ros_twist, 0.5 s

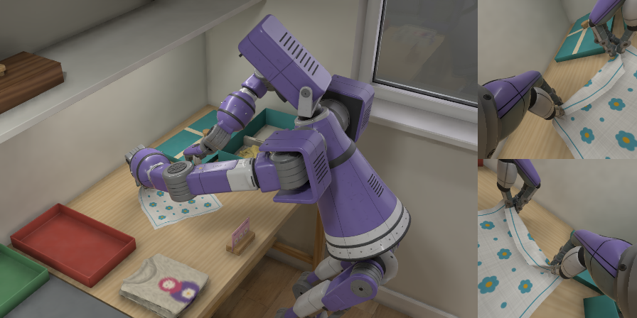R 562 -89 57, 6 -4 -100, 98 -17 6, 0, tips 15 39 124, 21 51 126, 4 51 126, -12 47 121. L 672 58 57, 6 -4 -100, -62 78 -7, 0, tips 15 -37 125, 22 -49 125, 3 -45 125, -13 -47 122. Base. Camera -427 1374 1281, 40 -73 -55, -88 -48 0

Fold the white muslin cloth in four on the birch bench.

right_twist: {linear: {x: -0.064, y: 0.047, z: -0.005}, angular: {x: 0.03, y: 0.05, z: 0.02}}
right_gripper: {position: 0.000}
right_thumb: {thumb_x: 0.000, thumb_y: 0.000, thumb_z: 0.000}
right_index: {index_x: 0.000, index_y: 0.000, index_z: 0.000}
right_middle: {middle_x: 0.000, middle_y: 0.000, middle_z: 0.000}
right_ring: {ring_x: 0.000, ring_y: 0.000, ring_z: 0.000}
left_twist: {linear: {x: -0.066, y: 0.050, z: -0.005}, angular: {x: 0.03, y: 0.05, z: 0.00}}
left_gripper: {position: 0.000}
left_thumb: {thumb_x: 0.000, thumb_y: 0.000, thumb_z: 0.000}
left_index: {index_x: 0.000, index_y: 0.000, index_z: 0.000}
left_middle: {middle_x: 0.000, middle_y: 0.000, middle_z: 0.000}
left_ring: {ring_x: 0.000, ring_y: 0.000, ring_z: 0.000}
cmd_vel: {linear: {x: 0.000, y: 0.000}, angular: {z: 0.000}}
